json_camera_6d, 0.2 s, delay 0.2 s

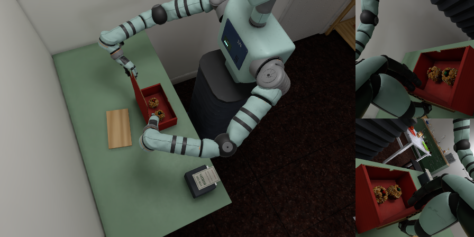R -236 -217 1231, 2 63 78, 81 45 -38, 26, tips 12 22 104, 18 58 105, 3 61 105. L -114 30 1125, -19 21 96, -11 97 -23, 28, tips 13 -20 104, 18 -60 105, 3 -61 105. Base. Camera 1225, 7 -42 -91
{"right": {"position": [-0.236, -0.217, 1.231], "rotation": [0.585, -0.637, 0.501, 0.811, 0.445, -0.380], "gripper": 0.026, "thumb": [0.012, 0.022, 0.104], "index": [0.018, 0.058, 0.105], "middle": [0.003, 0.061, 0.105]}, "left": {"position": [-0.114, 0.030, 1.125], "rotation": [0.975, 0.151, 0.163, -0.111, 0.967, -0.229], "gripper": 0.028, "thumb": [0.013, -0.020, 0.104], "index": [0.018, -0.060, 0.105], "middle": [0.003, -0.061, 0.105]}, "base": [0.000, 0.000, 0.000]}

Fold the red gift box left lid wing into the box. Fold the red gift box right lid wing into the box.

{"right": {"position": [-0.222, -0.217, 1.233], "rotation": [0.845, -0.366, 0.389, 0.529, 0.672, -0.518], "gripper": 0.031, "thumb": [0.013, 0.017, 0.105], "index": [0.018, 0.061, 0.105], "middle": [0.003, 0.060, 0.105]}, "left": {"position": [-0.103, 0.021, 1.130], "rotation": [0.927, -0.205, 0.314, 0.271, 0.945, -0.183], "gripper": 0.030, "thumb": [0.012, -0.017, 0.105], "index": [0.018, -0.061, 0.106], "middle": [0.003, -0.061, 0.105]}, "base": [0.000, 0.000, 0.000]}
